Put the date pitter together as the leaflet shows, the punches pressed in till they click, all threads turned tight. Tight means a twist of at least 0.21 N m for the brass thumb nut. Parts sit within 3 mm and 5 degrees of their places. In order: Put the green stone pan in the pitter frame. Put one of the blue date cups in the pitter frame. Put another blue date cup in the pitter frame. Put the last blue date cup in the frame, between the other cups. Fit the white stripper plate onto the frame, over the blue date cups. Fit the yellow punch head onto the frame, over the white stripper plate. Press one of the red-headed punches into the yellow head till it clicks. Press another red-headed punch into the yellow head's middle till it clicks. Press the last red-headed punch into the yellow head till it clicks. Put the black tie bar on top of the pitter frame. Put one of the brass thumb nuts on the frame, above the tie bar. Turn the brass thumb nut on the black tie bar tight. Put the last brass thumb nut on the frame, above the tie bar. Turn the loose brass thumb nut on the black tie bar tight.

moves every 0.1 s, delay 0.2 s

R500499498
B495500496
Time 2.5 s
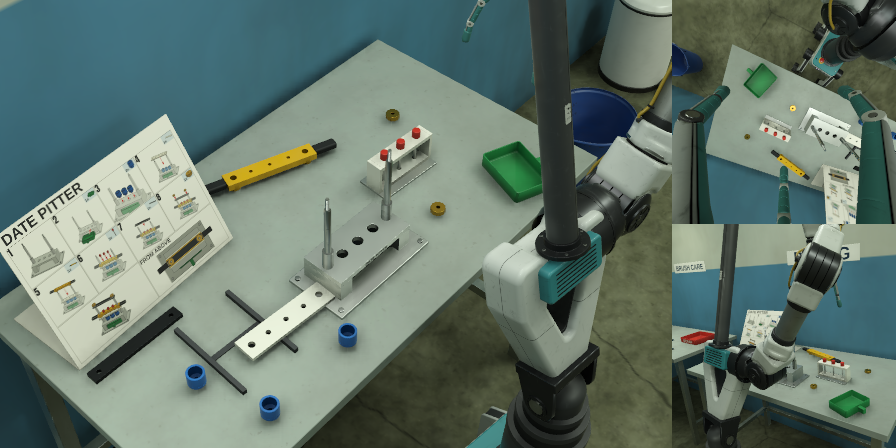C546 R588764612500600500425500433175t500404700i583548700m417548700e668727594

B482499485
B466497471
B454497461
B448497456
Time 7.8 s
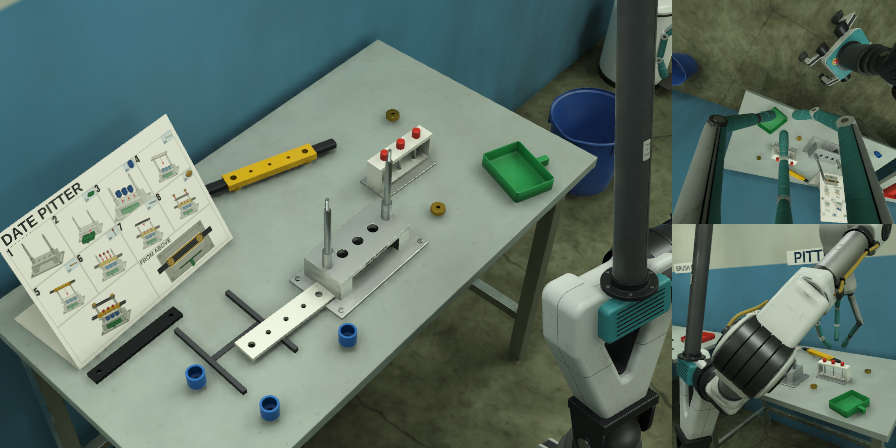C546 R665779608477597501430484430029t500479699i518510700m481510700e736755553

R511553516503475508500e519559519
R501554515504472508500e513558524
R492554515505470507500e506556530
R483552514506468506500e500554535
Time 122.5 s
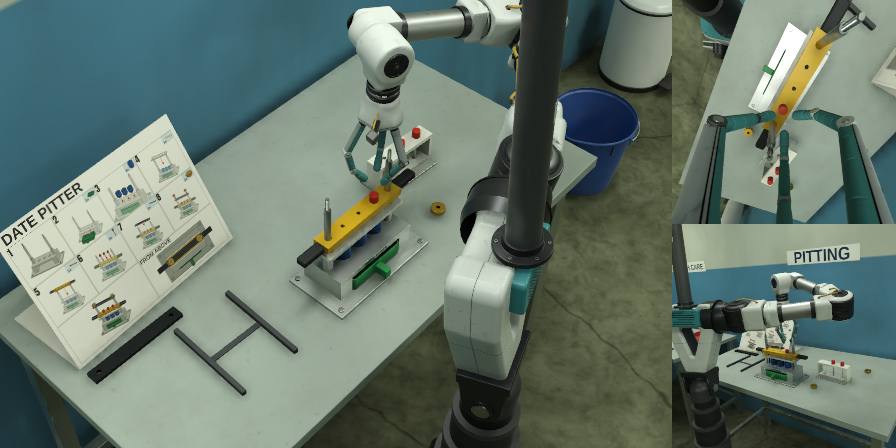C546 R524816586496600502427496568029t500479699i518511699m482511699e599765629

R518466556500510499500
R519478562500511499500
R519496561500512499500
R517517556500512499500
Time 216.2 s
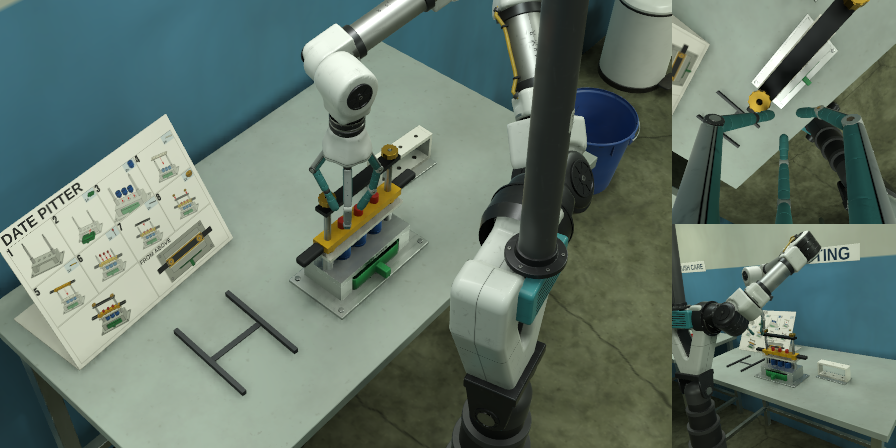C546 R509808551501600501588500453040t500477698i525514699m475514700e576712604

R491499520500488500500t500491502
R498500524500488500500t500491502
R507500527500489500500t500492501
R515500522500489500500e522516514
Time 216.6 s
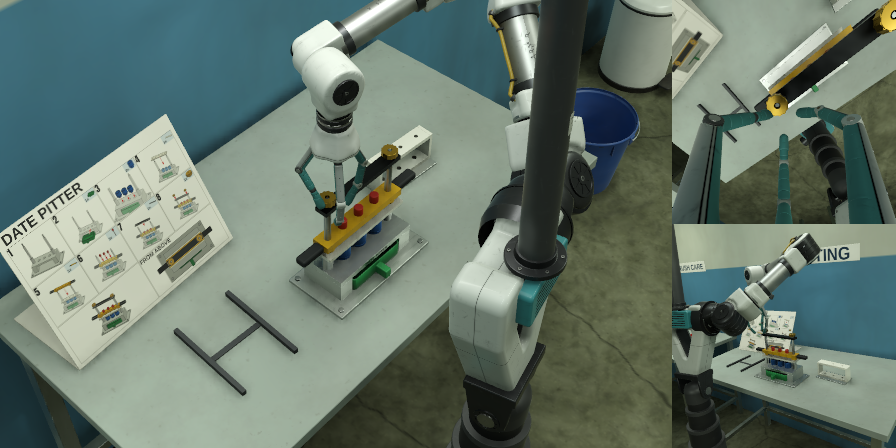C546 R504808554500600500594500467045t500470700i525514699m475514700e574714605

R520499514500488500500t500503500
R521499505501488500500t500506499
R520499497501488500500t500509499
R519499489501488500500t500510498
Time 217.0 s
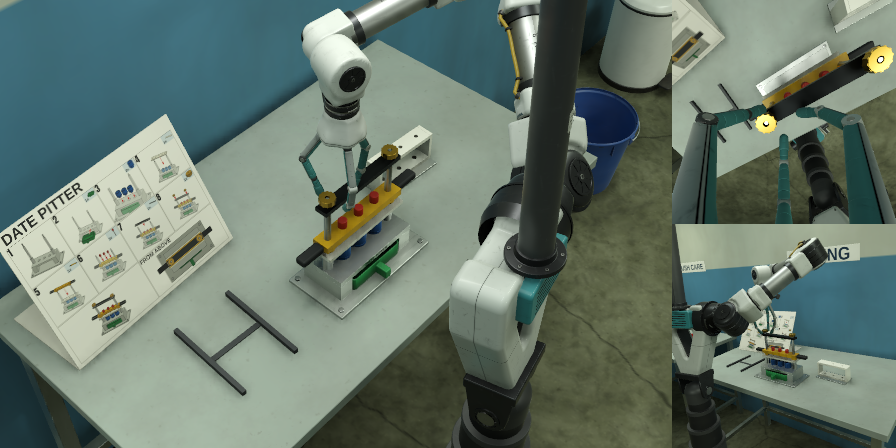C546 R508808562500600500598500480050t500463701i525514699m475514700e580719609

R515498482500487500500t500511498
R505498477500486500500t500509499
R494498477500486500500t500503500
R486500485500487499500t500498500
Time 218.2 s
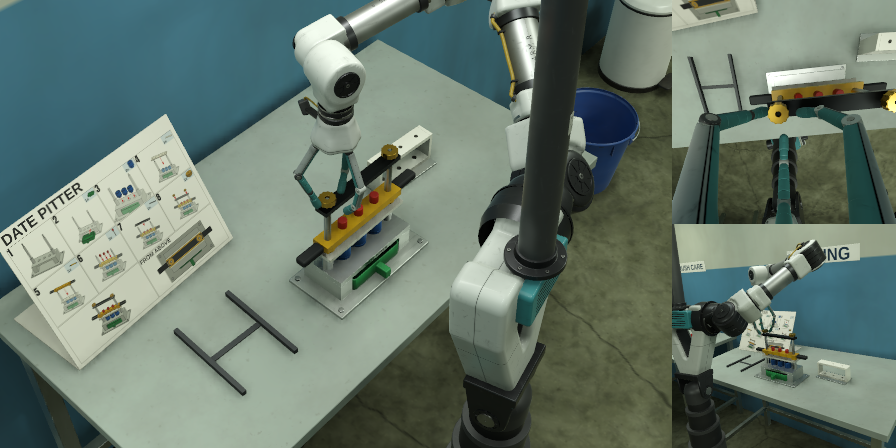C546 R504808559500600500598500522048t500466700i525514699m475514700e576720610

R517499514501488500500t500508499
R520499506501488500500t500511499
R523499499500488500500t500514498
R521499488500487499500t500516498e510508505
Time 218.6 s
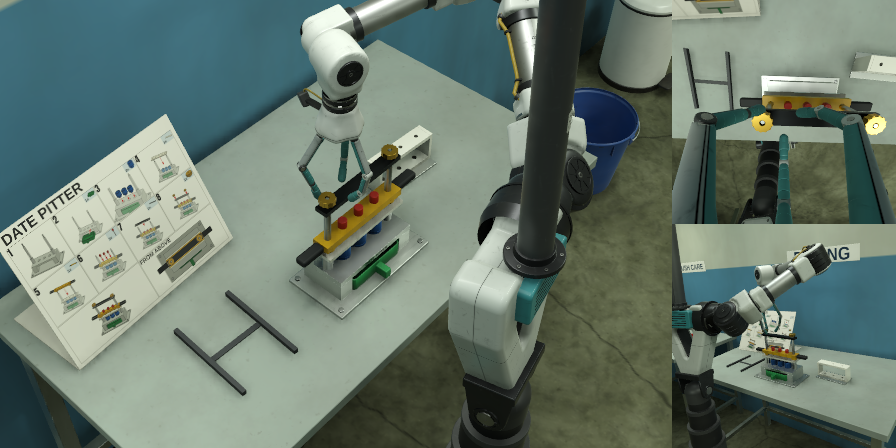C546 R507808567499600500593501536051t500461701i525514699m475514700e583724613

R516499478500486499500t500513498
R503498476501486500500t500504499
R491500482500487499500t500496501
R485500487500487499500t500494501
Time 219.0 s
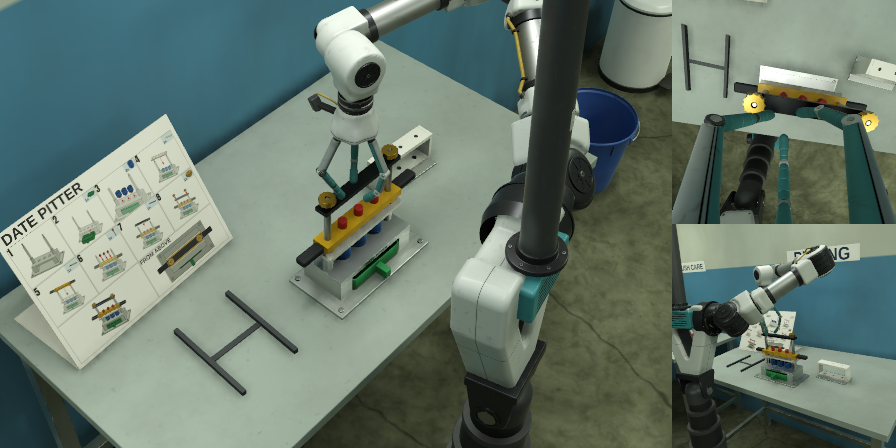C546 R513808564499600501588500548040t500478699i525514699m475514700e585725614

R482499492500488500500t500494501
R479499499500488501500t500492501
R479499506500488501500t500493501
R481499515500488501500t500493501
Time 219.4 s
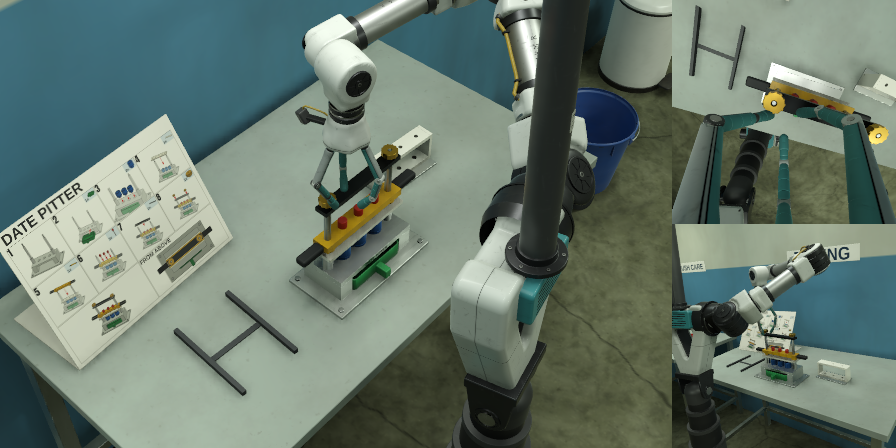C546 R509809559500600501580499560041t500476699i525514699m475514700e579723612

R486500519500489500500
R493500515t500501500
R498499508t500504500
Rt500506500
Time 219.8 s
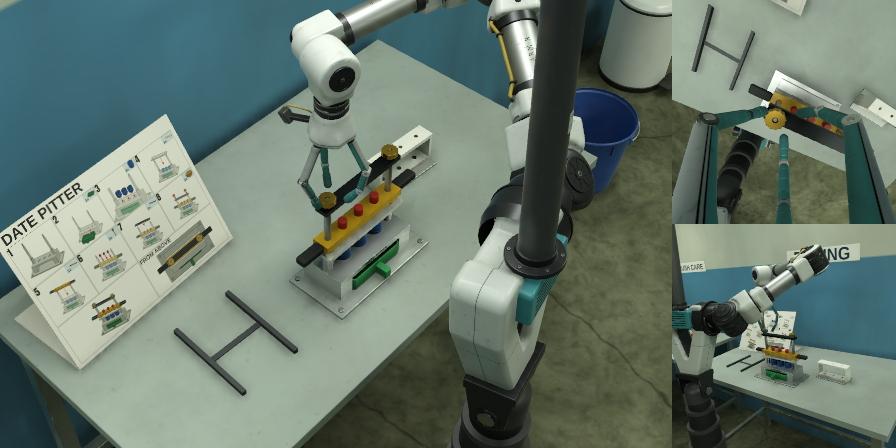C546 R502809563500600500571500570048t500465700i525514699m475514700e576724612

Rt500508499
Rt500509499
Rt500510498
Rt500510498
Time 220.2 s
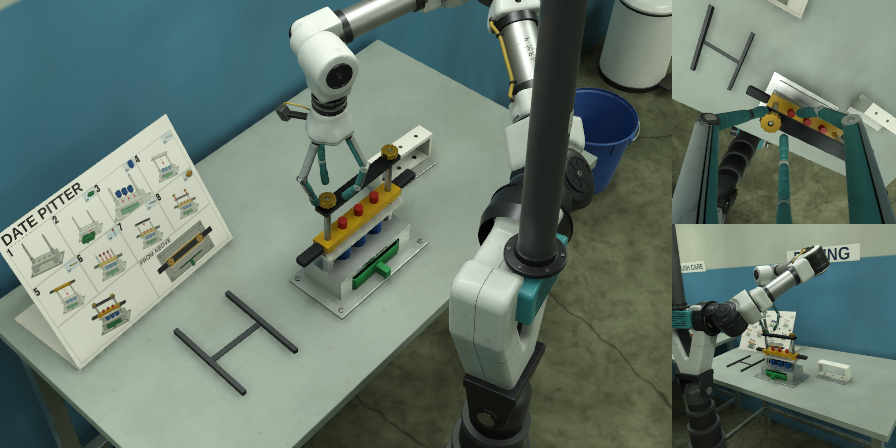C546 R502809564500600500570500572048t500466701i525514699m475514700e576725612

Rt500511498
Rt500511498
R504499505500497500500t500511498e506508505
R507499511500493500500t500512498e512512508
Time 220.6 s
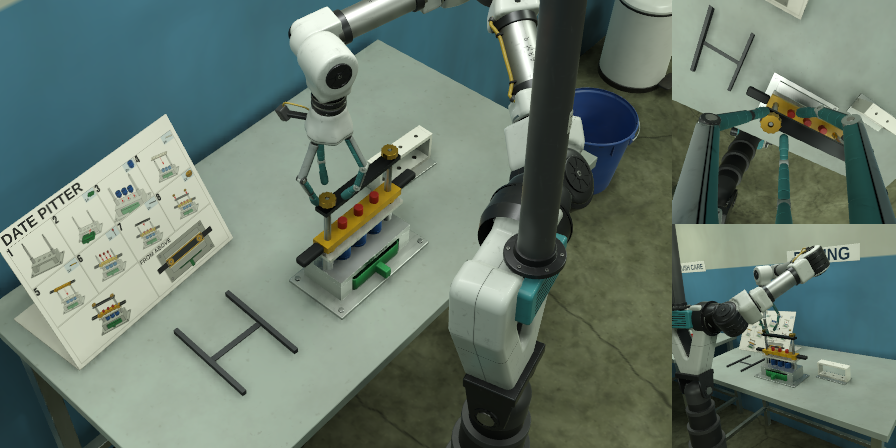C546 R501809564499600500570500572046t500468700i525514699m475514700e576725612

R511499515500489500500
R517500515500488499500t500513497
R522500508500487499500t500513497
R525499499500487499500
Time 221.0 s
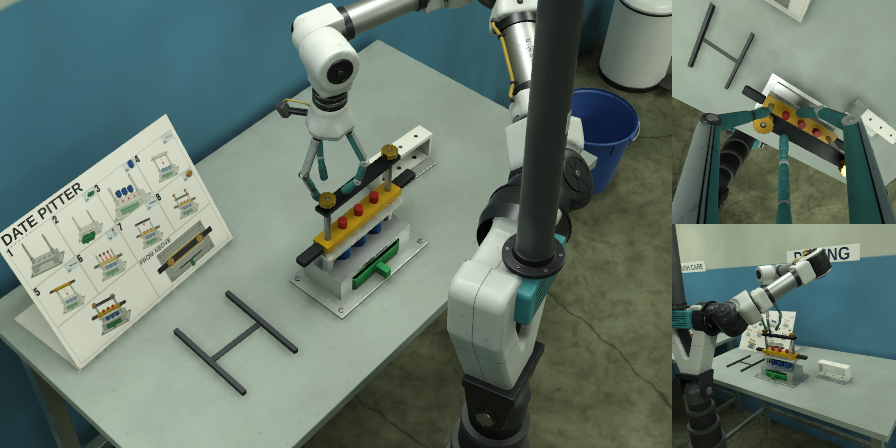C546 R502809568499600500564501576044t500471700i525514699m475514700e578727614

R518498490500487500500t500499500
R509499484501487500500t500492502
R499499480500487500500t500491502
R493499479500487500500
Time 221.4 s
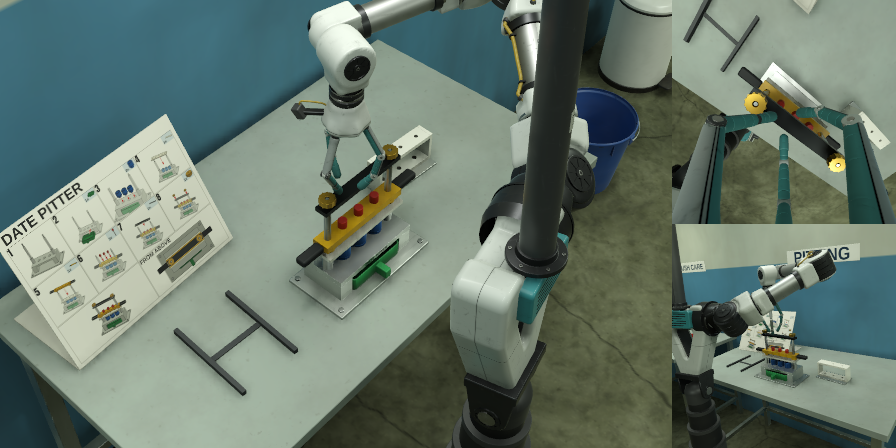C546 R509809569499600500553501585038t500480698i525514699m475514700e584729616

R486499483500488500500t500494501
R481499488500488500500t500494501
R477499495500488500500t500493501e481503498
R476499502500488500500t500495501e485505500
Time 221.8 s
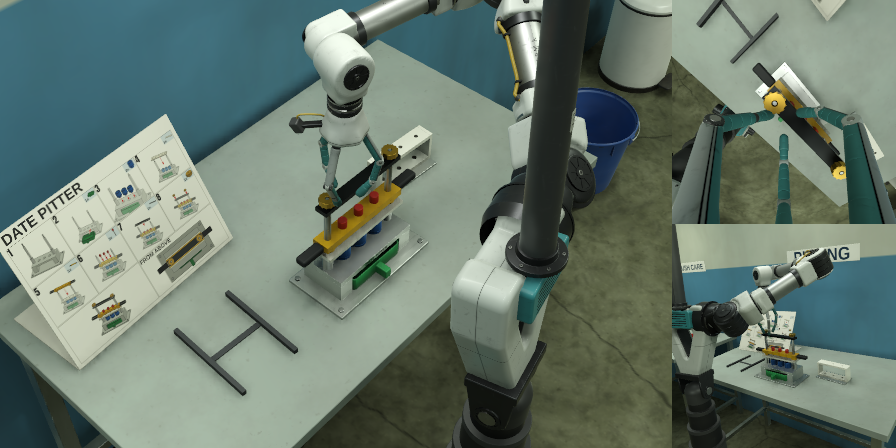C546 R507809563500600500540500592042t500475699i525514699m475514700e580727614

R479500510500488500500t500499500e491509503
R485500515500488500500t500502500
R493499518500488501500t500504500
R499499520500488501500t500506499
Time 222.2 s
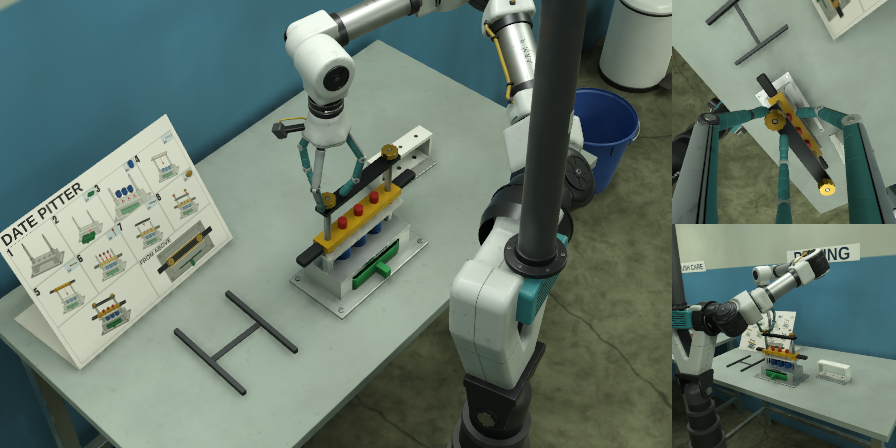C546 R500809564500600500526500597048t500466700i525514699m475514700e573728613

R507499519501488500500t500509498
R514500517501488500500t500513498
R522500508501487499500t500516497
R528500498500486498500t500516497
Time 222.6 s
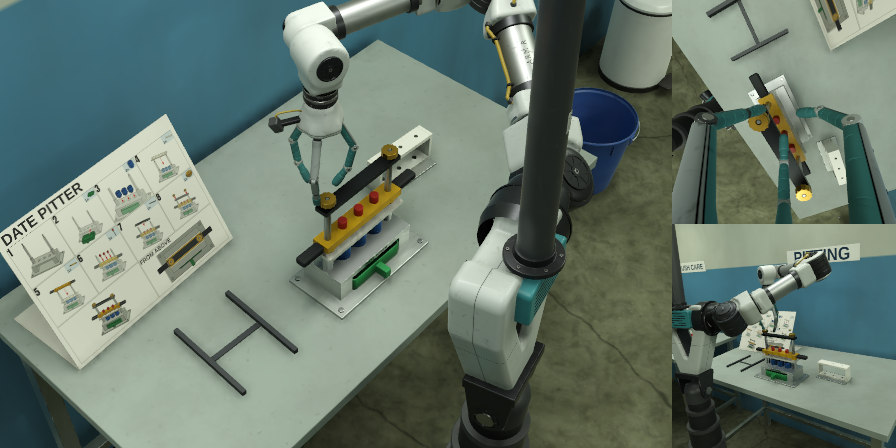C546 R497809569498600500514501599051t500461701i525514699m475514700e575730615

R525499487500485499500
R510498481500486500500t500499500
R498500479500487500500t500495501e489500498
R492499478500487500500t500494502e483501497
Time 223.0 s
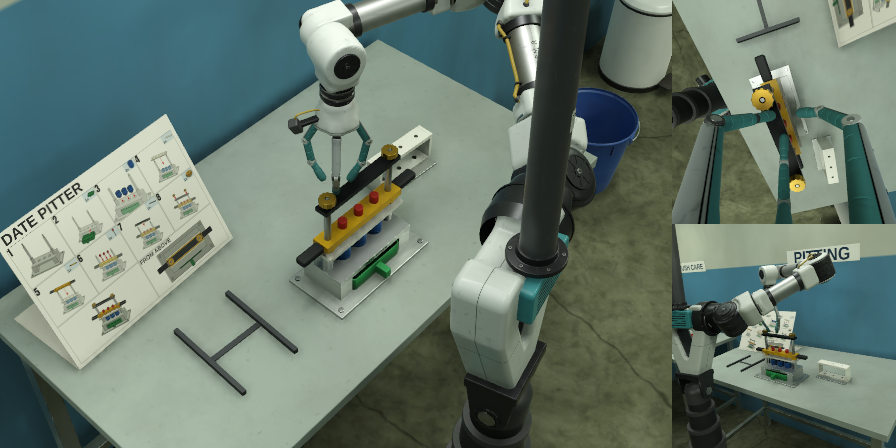C546 R505809570499600500499500600039t500479698i525514699m475514700e581732617

R487499480500488500500t500493502
R481499484500488500500t500491502
R475499491500488500500t500493501
R475499499500488500500
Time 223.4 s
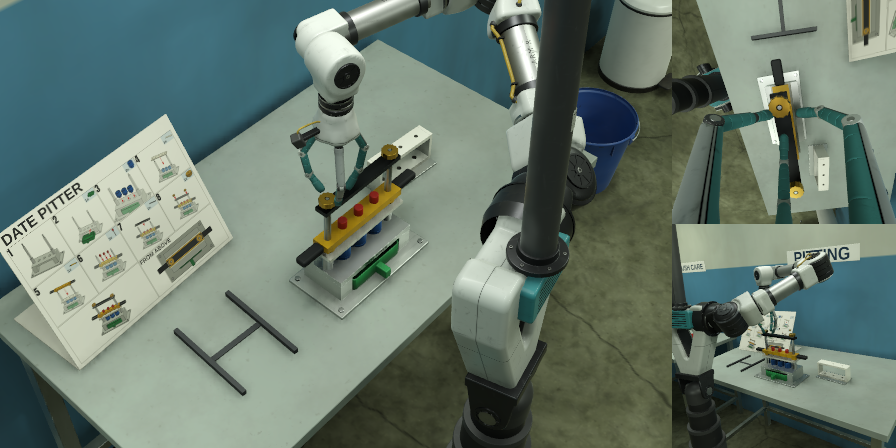C546 R504809564500600500484500599044t500472700i525514699m475514700e576731615

R480499507500488500500
R486499513500488501500t500503500
R492499518500488501500t500504500
R497499520500488501500t500508499e512500503
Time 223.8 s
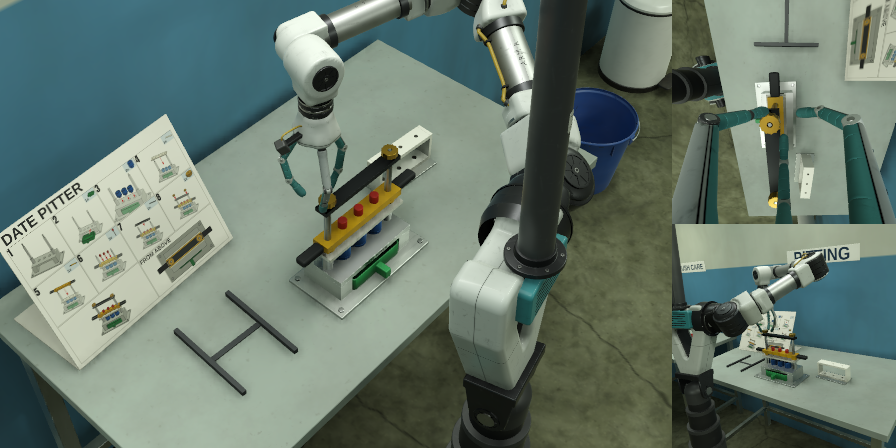C546 R496809563500600500471500596048t500466700i525514699m475514700e569730613

R497500520501488500500t500511498e508498501
R496500517501487499500t500513498
R497500502501486499500t500510498
R494499483500487500500t500503499
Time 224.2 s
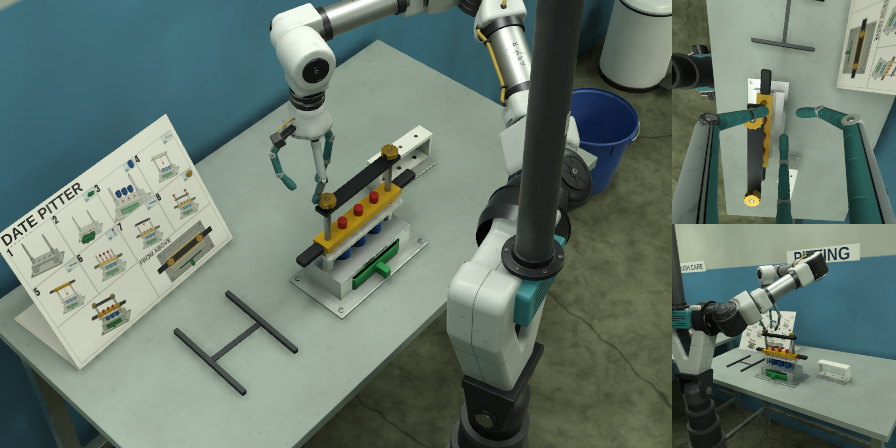C546 R492809569499600499459500591045t500470700i525514699m475514700e570730614

R497499469500487500500t500498500
R504498465501487500500t500496501
R515498472501487500500t500496501
R522498480500488500500t500496501
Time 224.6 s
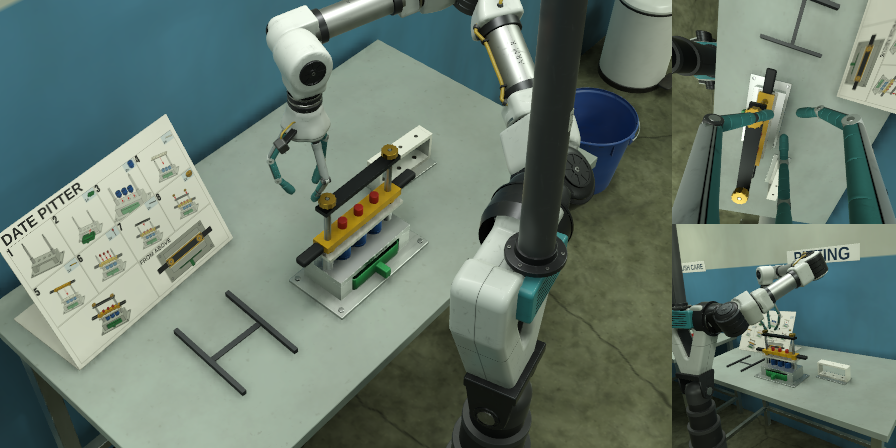C546 R492809564500600499444500583042t500475699i525514699m475514700e566729612

R523499490500491500500e514506507
R518500496
R514500498
R511500498t500501500
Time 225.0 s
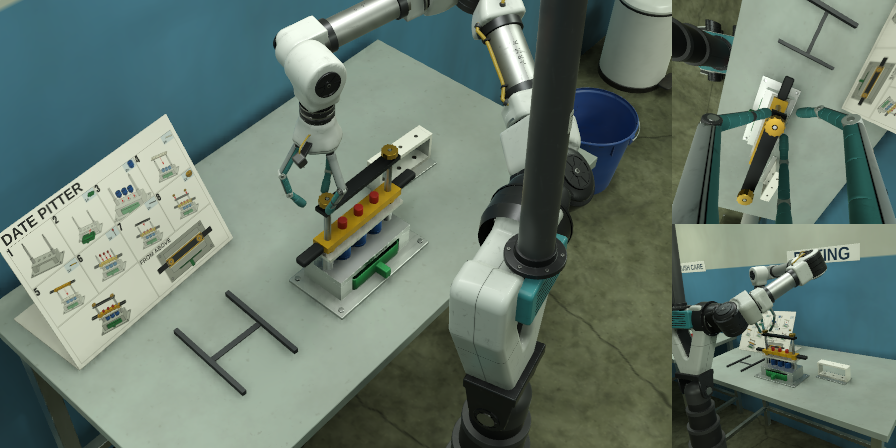C546 R498809559500600500436500576044t500471700i525514699m475514700e568728612

R508499498
hold
hold
hold
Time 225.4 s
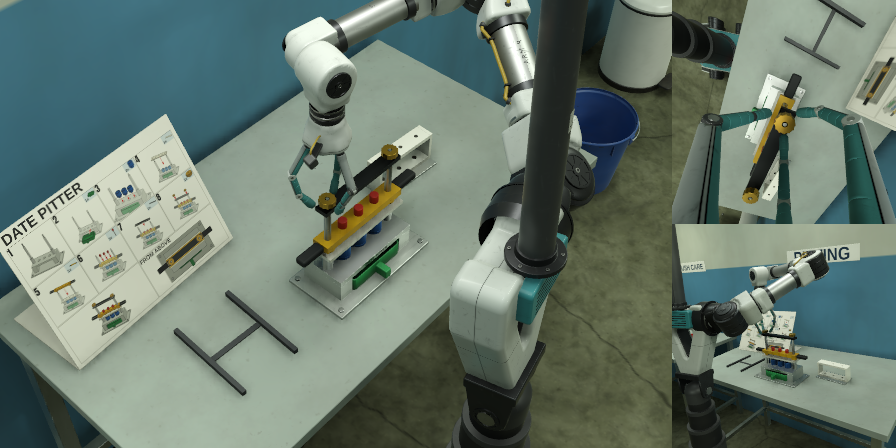C546 R501809559500600500435500576044t500472700i525514699m475514700e571729613

Rt500502500i499500500m502499500
Rt500506500i496498500m505497500
hold
Rt500506500i496498500m505497500
Rt500506500i496498500m505497500
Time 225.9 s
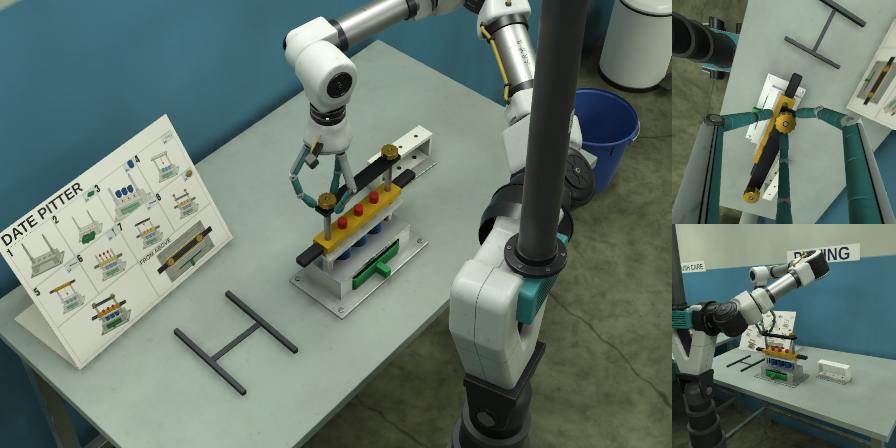C546 R501809559500600500435500576037t500476700i522513699m478512700e571729613

Rt500506500i496498500m505497500
Rt500506500i500500501m501500500
Rt500506498i492496498m509495497
Rt500513494i482490493m519489492
Rt500520491i473484488m528484487
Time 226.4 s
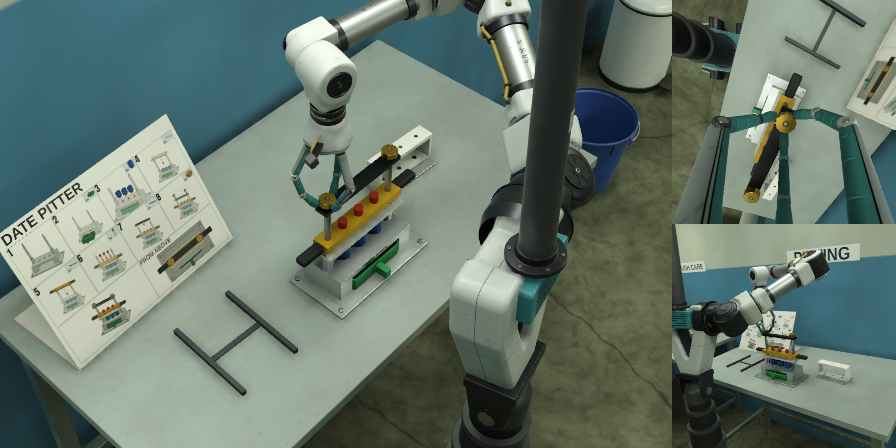C546 R501809559500600500435500576029t500482700i520512700m481511700e571729613

Rt500518493i476486490m525486490
R500498498500509500500t500513496i482491493m519491493
R500498499500521500500i481491493
R500498499500529500500
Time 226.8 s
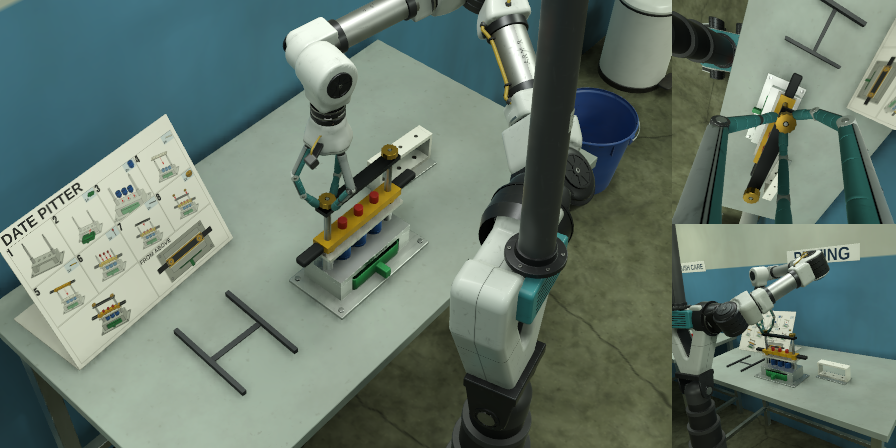C546 R501809559500600500435500576025t500484698i519510699m483509699e571729613

R500498499500532500500e505497500
R500498499500531500500t500514496i479490493m520490493
R500498499500531500500t500517494i476489491m523489491
R501498499500531500500t500515496i479491493m520490493
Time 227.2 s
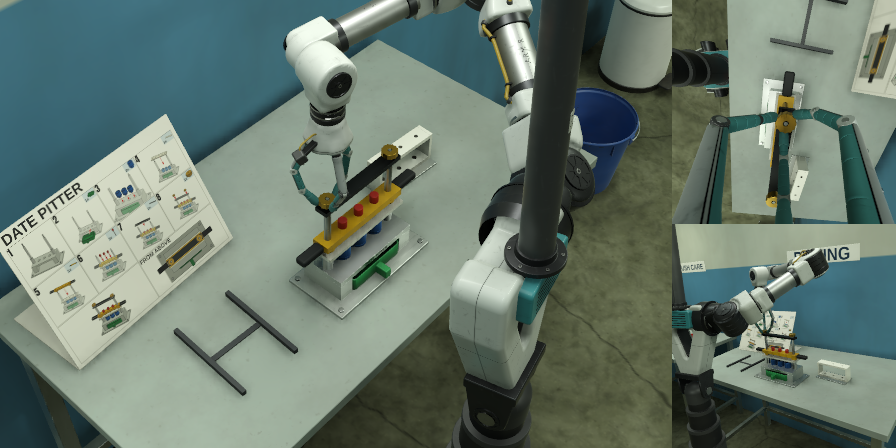C546 R501809559500600500461500592025t500483699i519510699m483509699e571727613

R501498499501531500500t500517494i476490491m522489491
R501498499501531500500t500519493i473488489m525487490e504496499
R501498499501531500500t500520493i472488489m526487490
R501498499500531500500
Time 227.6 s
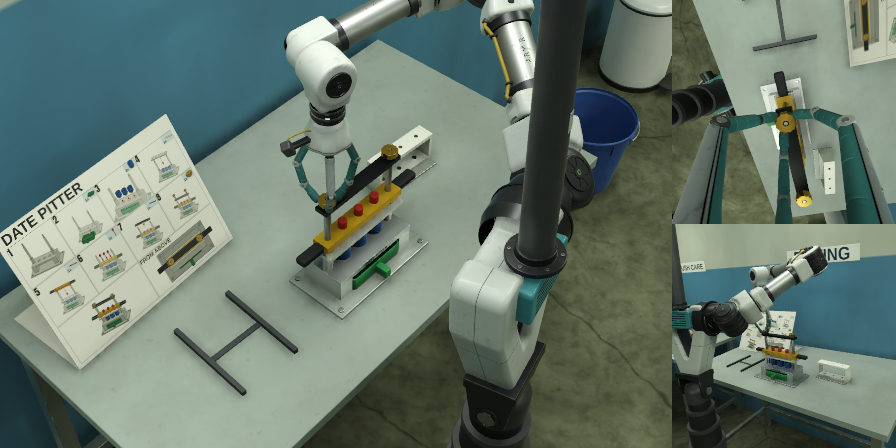C546 R501809559500600500495500600025t500483699i519509699m484509699e572725611

R501498500500530500500
R501498500500530500500
R501498500500530500500
R502498500500531500500e504495498
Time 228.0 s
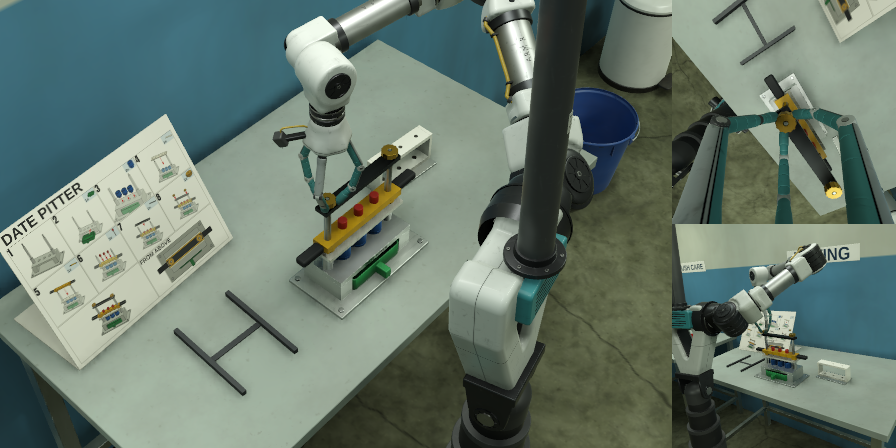C546 R501809559500600500533500594025t500483699i519509699m484509699e572722610

R502498500501531500500
R502498500501531500500
R502498500501531500500i471490489m525487490
R502498500500531500500e504495498
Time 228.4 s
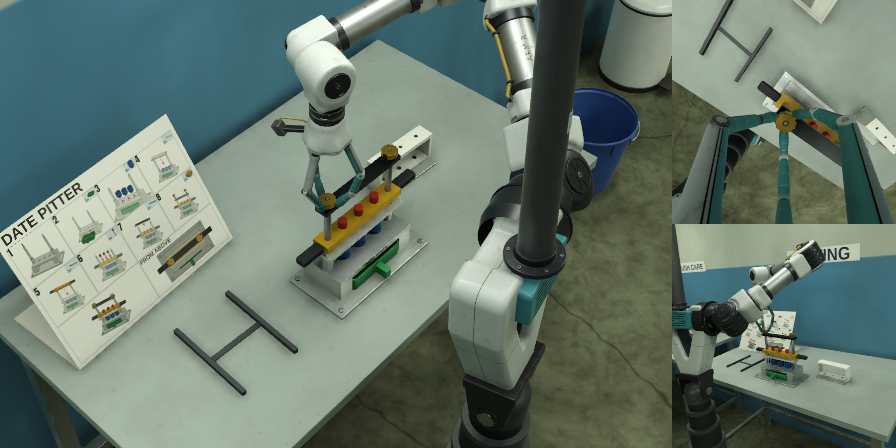C546 R501809559500600500560500580025t500483699i519509699m484509699e573720609

R503498500500531500500
R503498500500531500500
R503498500500531499500
R503498500500531499500i470492489m524486490e502494496
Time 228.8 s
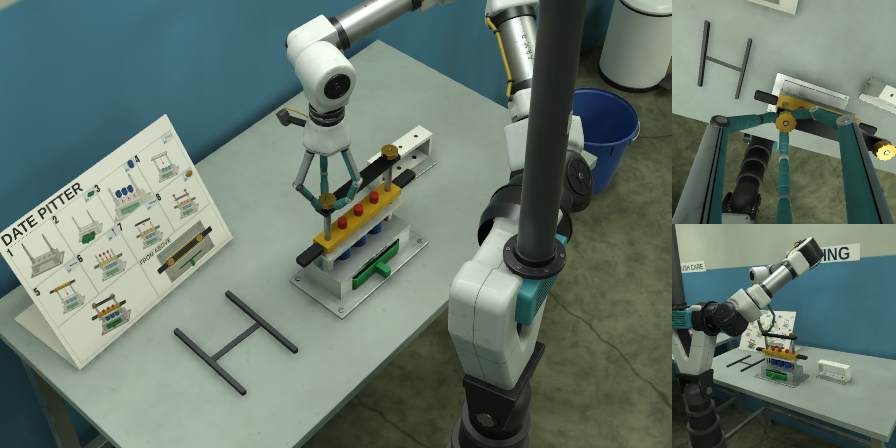C546 R501809559499600500584501554025t500483699i520509699m484509699e573718608

R503498500501530499500
R503498500501526500500i468494489m522484490
R504498500501520500500
R504498499500514500500i467497489m521481490
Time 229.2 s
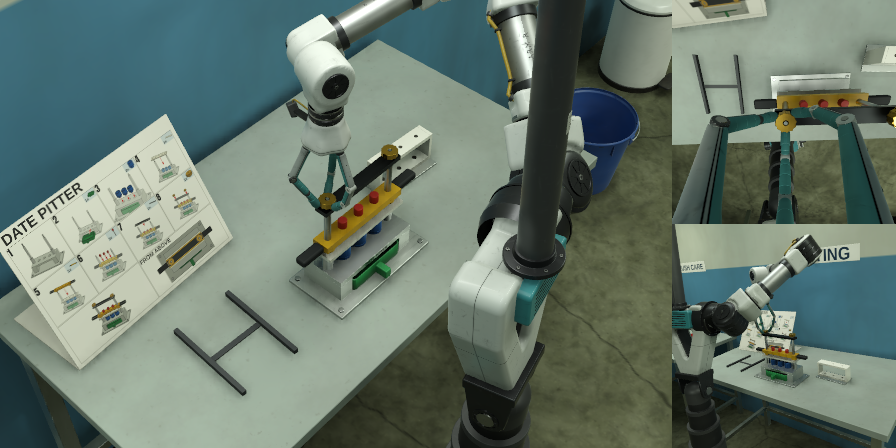C546 R500809559500600500597500523025t500483699i520506699m486512699e574715606

R504498499500511499500t501520493i467499489m520479490
R504498499500511499500t501520493i466501489
R504498499500511499500t501520493m520478489e500500500
R504498498500511499500t501520493i466502488m520477489e500503503
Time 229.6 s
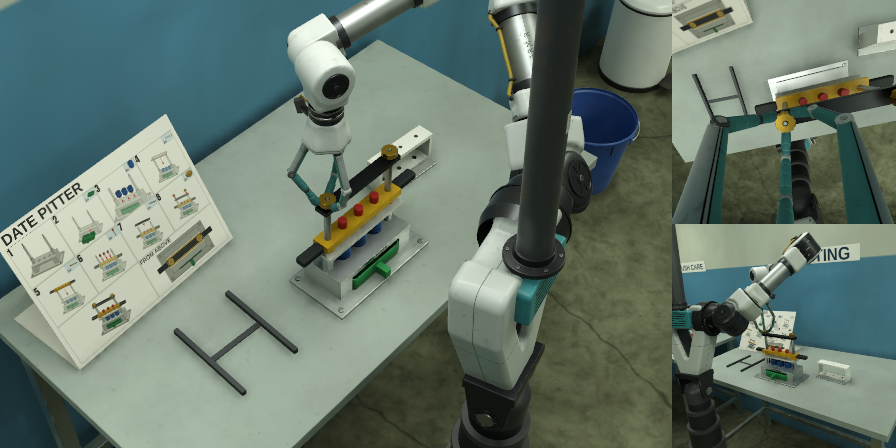C546 R500809559499600500600501507025t500483699i520505699m486512699e574713605

R504498498500511499500e500506505
R504498498501511499500t501520493i465503488m519476489e500507506
R504498498501511500500e500507505
R501499498500500500500t501520493i466503489m519474489e499502501
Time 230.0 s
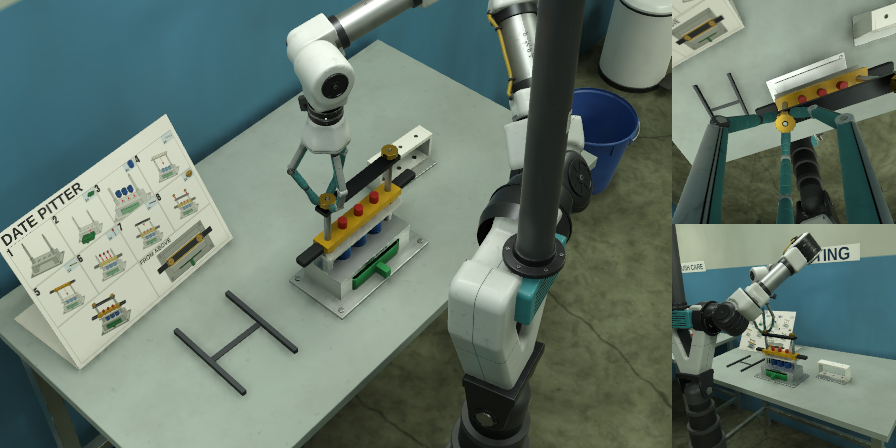C546 R500809559500600500600500495025t500483699i520505699m485512699e574713605

hold
Rt501521493i470496489m518474489
hold
Rt501520493i471493489
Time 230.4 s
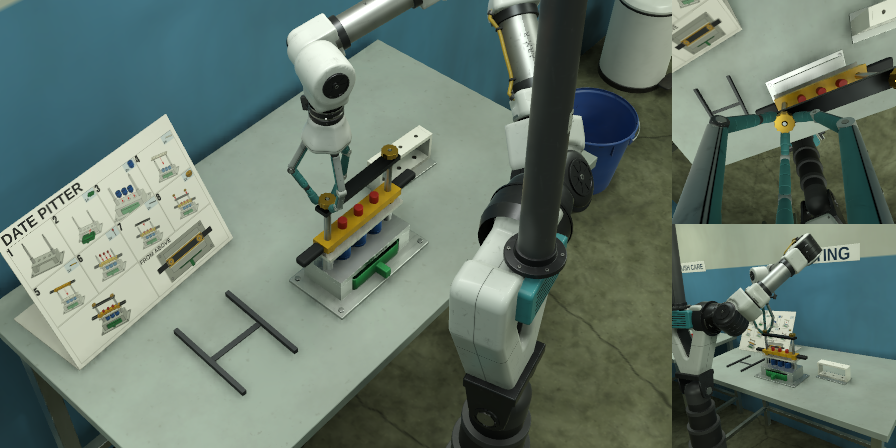C546 R500809559500600500600500493025t500482699i516512699m484511699e574714605

Rt501519493i475491490m521480489
Rt500509497i487497496m509489496
Rt500500501i500501500m500500501
Rt500499500i500501500m499500500
Rt500499500i500502500m498500500
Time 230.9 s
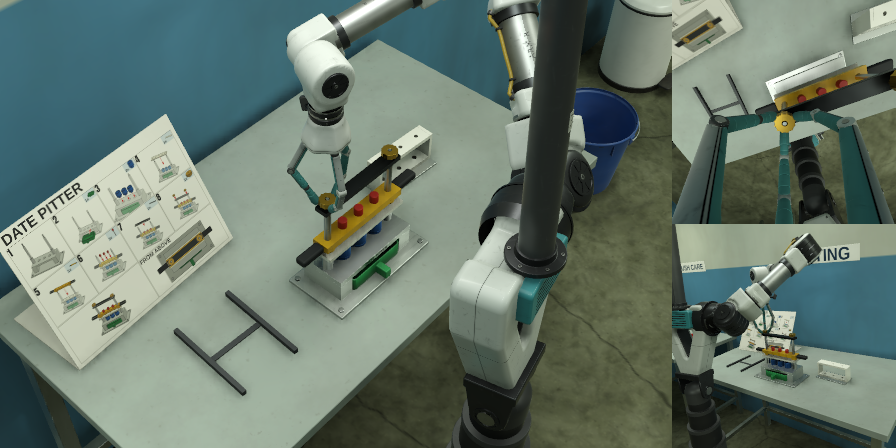C546 R500809559500600500600500494026t500482699i517512699m484510699e573714605

Rt500498499i500502499m498501499
Rt500497500i501502500m497501500
Rt500493500i506502500m495503500
hold
Ri503499500
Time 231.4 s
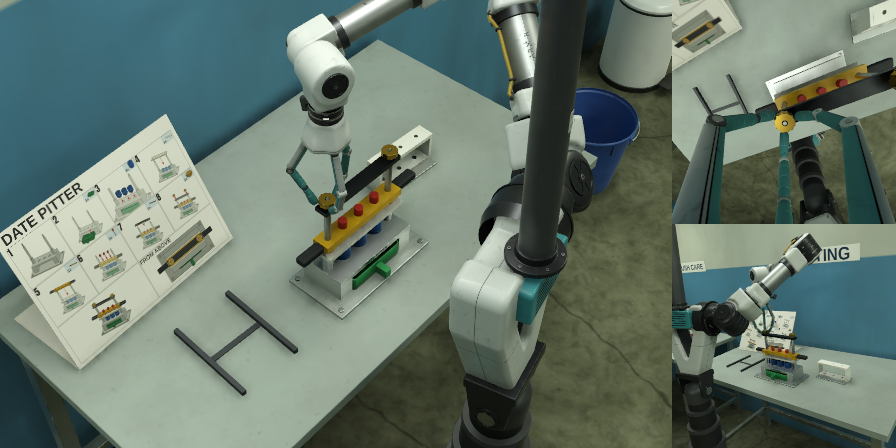C546 R500809559500600500600500493033t500478699i519515699m480512699e573714605

hold
Rm499500500
hold
Ri500499501
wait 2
R501497499t500499500i501500500
R501490499t500494501i506503500m494503500
R501481498t500488501i510506500m490506500
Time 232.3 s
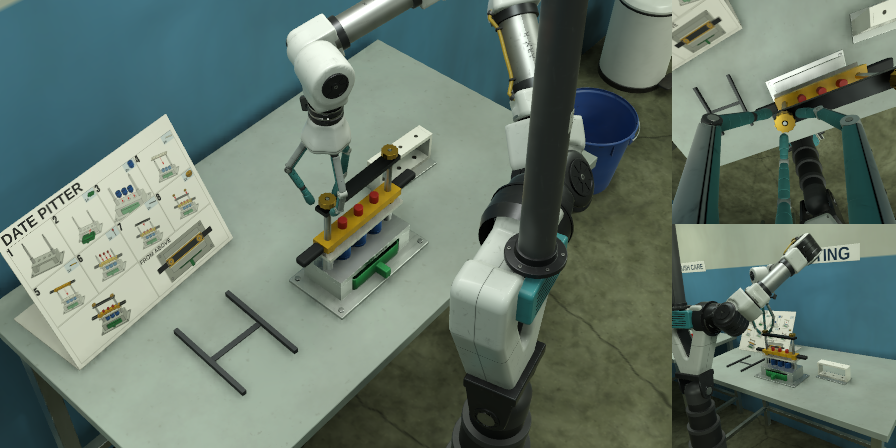C546 R500809559500600500600500493042t500473699i524514700m476514700e573714605

R505469494t500488500i511506500m489506500
R511461488
R521461479e520488495
R530467471m499501500e521489495
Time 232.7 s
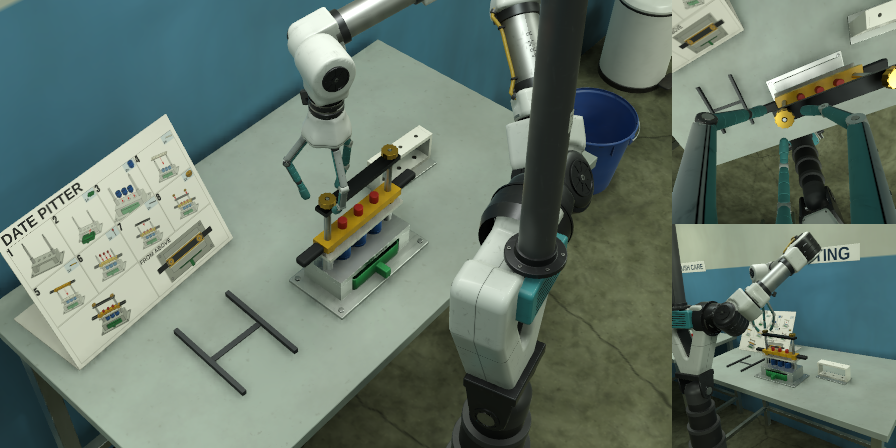C546 R501805559500600500600500493063t500461700i533519700m467519700e575712604

R536478465i500501500e521491496
R537487464e519492495
R533492468e515494496
R526495475
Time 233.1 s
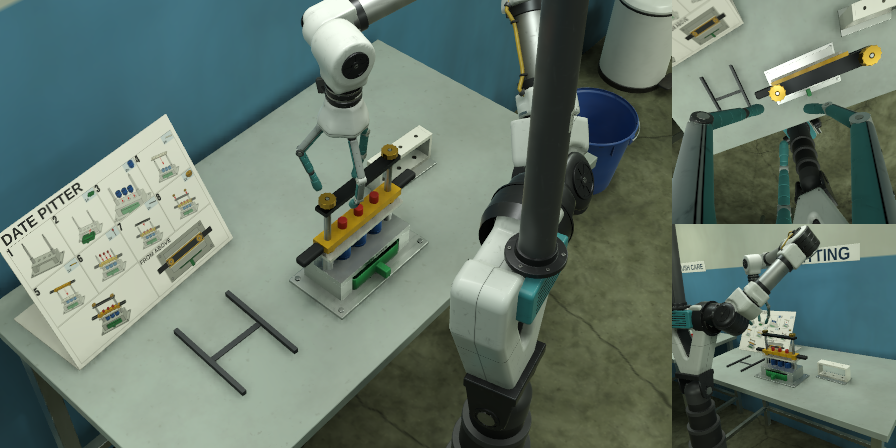C546 R509794551499600500600501493069t500459699i536520700m464521700e581708602

R516497484
hold
hold
hold
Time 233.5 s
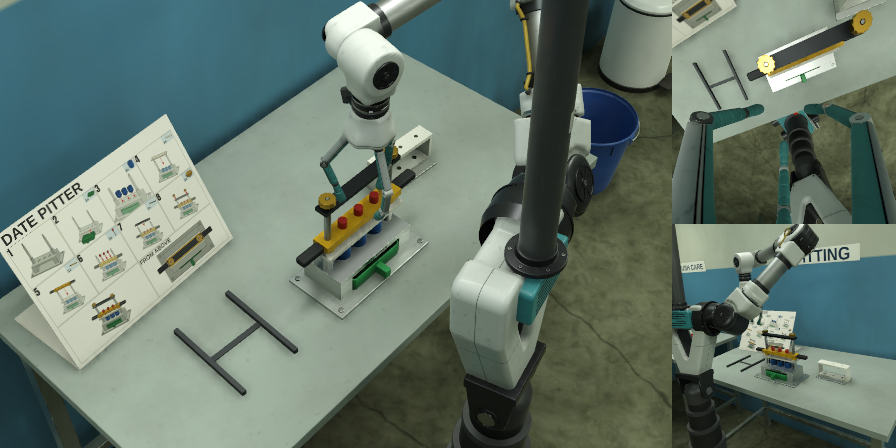C546 R518792543499600500600501493069t500459699i535521700m464521700e585705600

hold
hold
hold
hold
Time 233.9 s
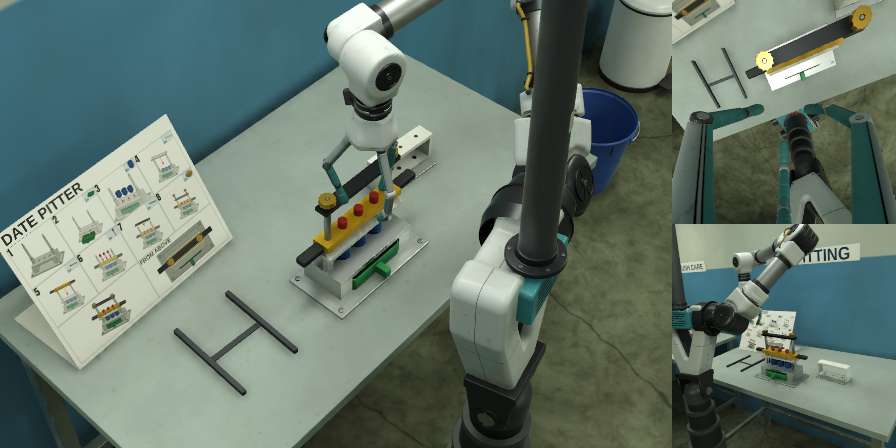C546 R519792542500600500600500493069t500459699i535521700m464521700e585705600

hold
hold
hold
hold
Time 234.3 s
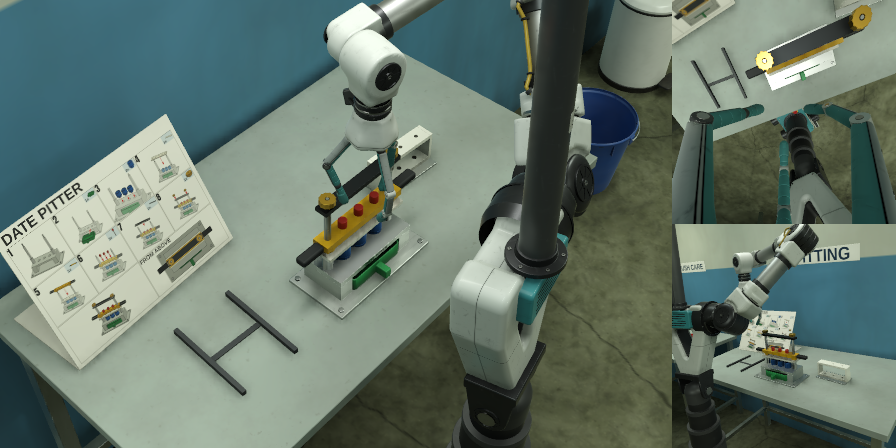C546 R519792542500600500600500493069t500459699i535521700m464521700e585705600

done
